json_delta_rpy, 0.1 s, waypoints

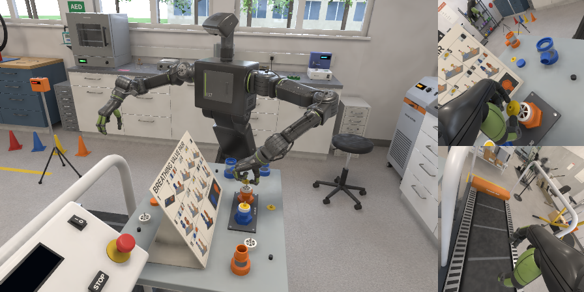R 454 -363 181, 1 3 -100, 99 -15 1, 64, tips 15 7 124, 24 86 126, 6 86 125, -10 41 66, -22 39 59. L 418 313 94, 0 0 -100, -7 100 0, 16, tips 17 -25 106, 17 -68 108, 6 -43 68, -10 -42 60, -21 -40 54. Base. Camera 1289 674 692, -79 -44 -43, -50 87 3

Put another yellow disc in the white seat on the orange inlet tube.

{"right": {"position": {"x": -0.2, "y": 0.3, "z": 0.1}, "rotation": {"roll": 0.2, "pitch": 0.2, "yaw": 0.0}, "thumb": {"thumb_x": 0.1, "thumb_y": 0.0, "thumb_z": 0.0}, "index": {"index_x": 0.0, "index_y": 0.2, "index_z": 0.0}, "middle": {"middle_x": 0.0, "middle_y": 0.2, "middle_z": 0.0}, "ring": {"ring_x": 0.0, "ring_y": 0.1, "ring_z": -0.3}, "little": {"little_x": 0.2, "little_y": 0.0, "little_z": 0.0}}, "left": {"position": {"x": -4.5, "y": -0.2, "z": -2.0}, "rotation": {"roll": 0.2, "pitch": 0.2, "yaw": -0.2}, "grip": 0.14, "thumb": {"thumb_x": -0.1, "thumb_y": -1.9, "thumb_z": -1.0}, "index": {"index_x": 0.8, "index_y": 3.4, "index_z": -1.6}, "middle": {"middle_x": 0.0, "middle_y": 0.0, "middle_z": -0.3}, "ring": {"ring_x": 0.6, "ring_y": 0.6, "ring_z": -0.5}, "little": {"little_x": 1.1, "little_y": -0.2, "little_z": 0.5}}, "base": {"forward": 0.1, "left": -0.2, "turn_left": 0.0}}
